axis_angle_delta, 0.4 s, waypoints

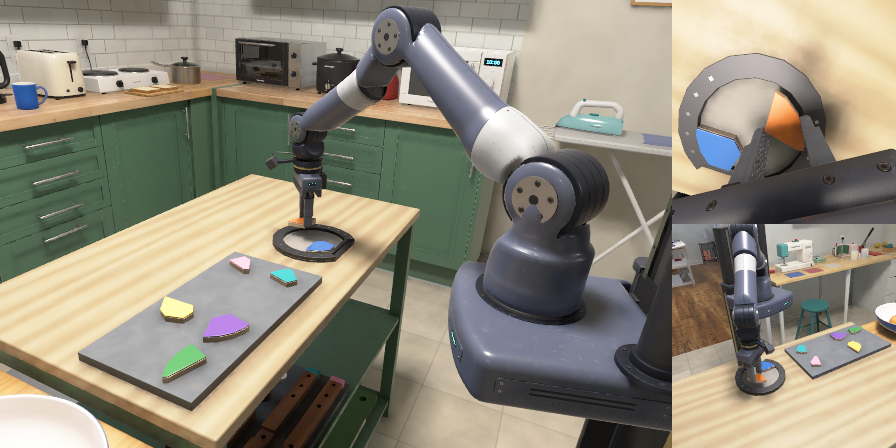R 501 -376 851, 0 0 -100, 42 -91 0, 37. Base. Camera 280 688 1306, 12 -91 -40, -99 -16 6

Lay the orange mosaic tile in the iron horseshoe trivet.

position: -0.2 -0.3 -0.4; rotation: 0.00 0.01 1.00 1.8; gripper: 2.8
base: 0.0 0.0 0.0
